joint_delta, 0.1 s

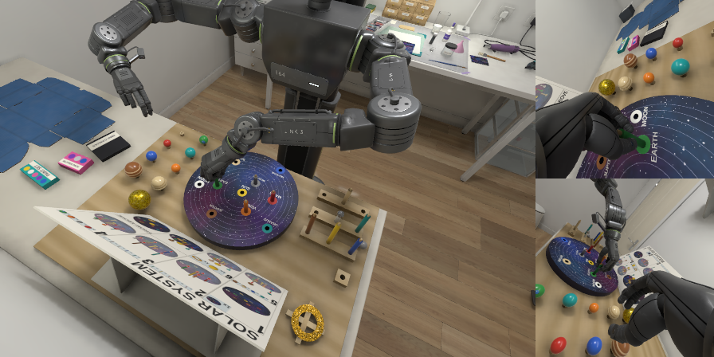R joints 56 89 -57 103 138 -56 -65, 453 -337 1012, 15 29 -95, 43 84 33, 30, tips 13 18 104, 20 60 105, 5 61 105, -8 34 55, -18 33 50. L joints 95 18 -107 101 64 -43 45, 497 -79 919, 1 -2 -100, -63 78 -2, 7, tips 12 -29 104, 17 -48 105, 4 -49 105, -8 -33 56, -18 -33 50. Torso joints 698. Base. Camera 847 221 1488, -57 -23 -79, -45 89 6

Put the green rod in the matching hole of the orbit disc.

Rt500500500i501500501m500500500r500500500l500500501 L501500501500502499499501t500501500i500500500m500499499r500500500l500500500 B500500500
